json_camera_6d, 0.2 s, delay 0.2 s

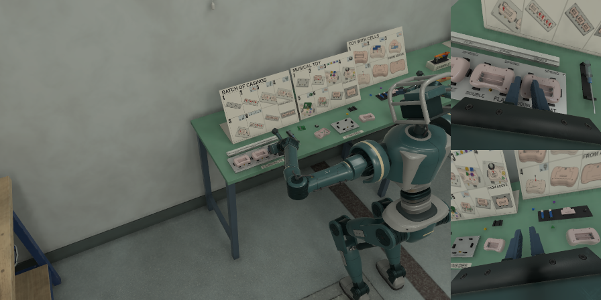R 960 -321 2117, -41 -5 91, 85 -39 36, 16. L 246 -10 2010, -30 8 95, 90 -30 31, 23. Base. Camera 2242, -6 -73 -68
{"right": {"position": [0.960, -0.321, 2.117], "rotation": [-0.334, -0.920, -0.206, 0.847, -0.389, 0.362], "gripper": 0.016}, "left": {"position": [0.246, -0.010, 2.010], "rotation": [-0.312, -0.950, -0.016, 0.903, -0.302, 0.307], "gripper": 0.023}, "base": [0.000, 0.000, 0.000]}

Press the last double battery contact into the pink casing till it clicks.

{"right": {"position": [0.959, -0.321, 2.117], "rotation": [-0.336, -0.919, -0.205, 0.847, -0.390, 0.361], "gripper": 0.016}, "left": {"position": [0.243, 0.007, 2.020], "rotation": [-0.317, -0.949, 0.006, 0.900, -0.298, 0.317], "gripper": 0.022}, "base": [0.000, 0.000, 0.000]}
